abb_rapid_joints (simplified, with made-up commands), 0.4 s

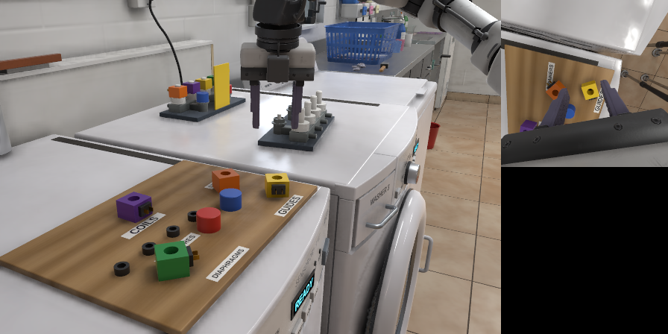R joints 52 111 -76 120 -70 96 135, 633 64 124, 6 -11 -99, -90 -44 0, 52. Torso joints 690. Base. Camera 342 712 317, 43 -83 -36, -89 -46 0
MoveAbsJ [51.9,110.7,-75.8,120.1,-70.2,96.0,134.6], v10, fine, tool0;
g_MoveTo 51.8;
Set_torso [689.9];
Set_base [0.0,0.0,0.0];

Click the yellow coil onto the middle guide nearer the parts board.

MoveAbsJ [50.1,105.5,-78.9,124.5,-71.5,90.2,134.2], v200, fine, tool0;
Set_base [-0.1,0.0,0.0];
